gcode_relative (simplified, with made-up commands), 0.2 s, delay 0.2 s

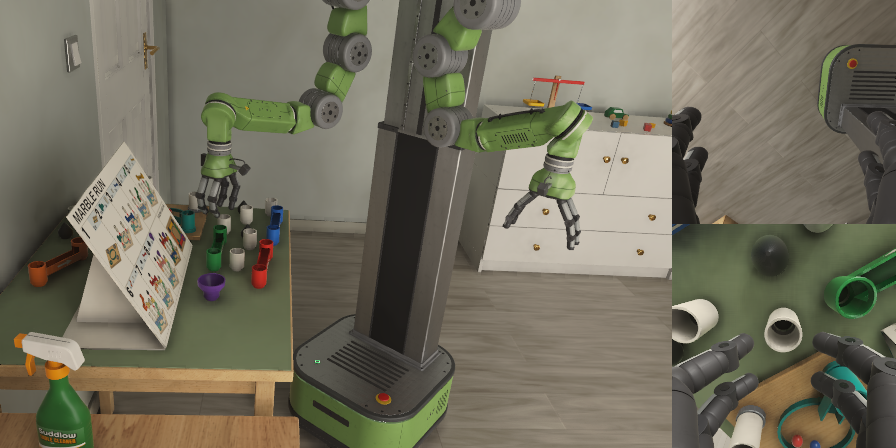R 426 -289 70, 0 0 -100, 98 20 0, 46, tips 19 -31 147, 18 31 147, -18 31 147, -18 -31 147. L 122 446 164, 0 0 -100, 0 -100 0, 126, tips 18 74 147, 18 -74 147, -18 -74 147, -18 74 147. Base. Camera 1406 772 688, -75 -52 -41, -60 79 9

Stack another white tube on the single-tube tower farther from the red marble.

T1 G91 G1 X-0.2 Y0.0 Z-10.6 A0.0 B0.1 C0.3 S46.3
